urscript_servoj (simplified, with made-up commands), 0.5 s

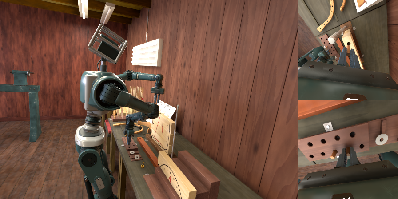R joints 68 -13 -119 85 -110 65 -73, 252 124 48, -2 1 -100, 1 -100 -1, 11. L joints 105 41 -99 89 -79 92 -78, 506 214 368, -1 1 -100, 82 -57 -1, 11. Torso joints 471. Base. Camera -55 -1059 653, 35 92 -19, 94 -34 8
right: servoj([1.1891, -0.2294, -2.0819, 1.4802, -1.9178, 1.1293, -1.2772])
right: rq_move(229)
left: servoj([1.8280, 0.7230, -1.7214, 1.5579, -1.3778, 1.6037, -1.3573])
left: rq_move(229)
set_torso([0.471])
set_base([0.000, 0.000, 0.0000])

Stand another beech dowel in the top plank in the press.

right: servoj([1.1998, -0.2265, -2.0744, 1.4947, -1.9127, 1.1368, -1.2724])
right: rq_move(255)
left: servoj([1.8174, 0.7160, -1.7372, 1.5558, -1.3905, 1.5780, -1.3432])
left: rq_move(255)
